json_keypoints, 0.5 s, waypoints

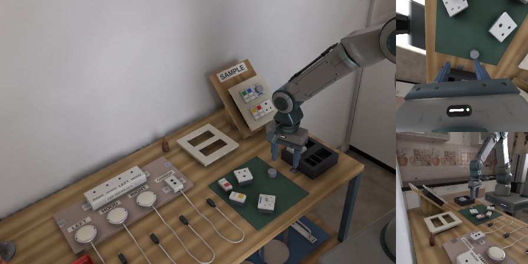R 444 92 87, 0 0 -100, 91 42 0, 57. Base. Camera -208 698 886, 71 -35 -61, -51 -86 -9
{"arm": {"points": [444.2, 91.8, 206.8, 409.7, 75.5, 86.7, 479.2, 107.8, 86.9]}, "base": [0.0, 0.0, 0.000]}

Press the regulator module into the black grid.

{"arm": {"points": [387.8, 204.1, 191.8, 360.5, 177.9, 71.6, 415.3, 231.5, 71.9]}}
